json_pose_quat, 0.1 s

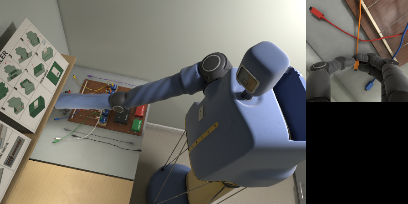R 921 -452 6, -10 -7 -99, -64 77 0, 4, tips 0 -16 158, 15 7 161, -15 14 160. Base. Camera 511 478 1557, -13 -54 -83, -99 5 12
{"arm": {"position": [0.921, -0.452, 0.006], "rotation": [0.058, 0.339, -0.939, 0.019], "gripper": 0.004, "thumb": [0.000, -0.016, 0.158], "index": [0.015, 0.007, 0.161], "middle": [-0.015, 0.014, 0.160]}, "base": [0.000, 0.000, 0.000]}

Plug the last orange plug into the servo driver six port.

{"arm": {"position": [0.921, -0.452, 0.016], "gripper": 0.000, "thumb": [0.000, -0.012, 0.156], "index": [0.015, 0.003, 0.158], "middle": [-0.015, 0.010, 0.158]}}
